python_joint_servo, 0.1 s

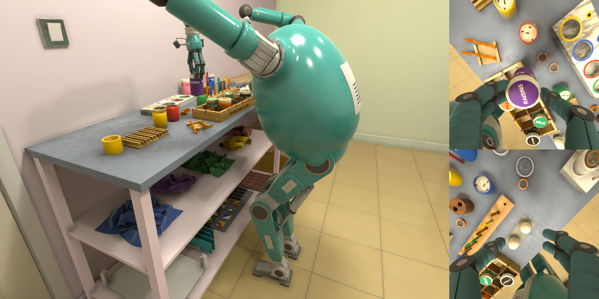R joints 142 108 -94 120 -65 101 0, 374 -364 1044, 0 -1 -100, -74 -67 1, 60, tips 0 -39 145, 12 38 146, -12 38 147. L joints 149 72 -99 123 -58 81 41, 382 135 1024, 0 0 -100, 83 -56 0, 48, tips 0 33 145, 12 -32 147, -12 -33 147. Torso joints 400. Base. Camera -236 1030 1167, 44 -80 -41, -88 -47 -3
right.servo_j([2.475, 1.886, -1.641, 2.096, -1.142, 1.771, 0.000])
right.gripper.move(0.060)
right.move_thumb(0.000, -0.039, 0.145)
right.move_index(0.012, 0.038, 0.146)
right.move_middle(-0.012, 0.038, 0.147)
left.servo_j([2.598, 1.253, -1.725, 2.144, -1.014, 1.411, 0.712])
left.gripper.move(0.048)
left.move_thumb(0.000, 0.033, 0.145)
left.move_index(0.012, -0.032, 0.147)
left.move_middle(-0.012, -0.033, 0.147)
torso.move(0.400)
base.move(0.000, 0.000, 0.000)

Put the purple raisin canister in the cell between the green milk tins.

right.servo_j([2.474, 1.887, -1.641, 2.096, -1.142, 1.770, -0.001])
right.move_thumb(0.000, -0.040, 0.145)
right.move_middle(-0.012, 0.039, 0.147)
left.servo_j([2.618, 1.104, -1.697, 2.126, -0.985, 1.358, 0.842])
left.gripper.move(0.033)
left.move_thumb(0.000, 0.016, 0.141)
left.move_index(0.012, -0.018, 0.144)
left.move_middle(-0.012, -0.018, 0.144)
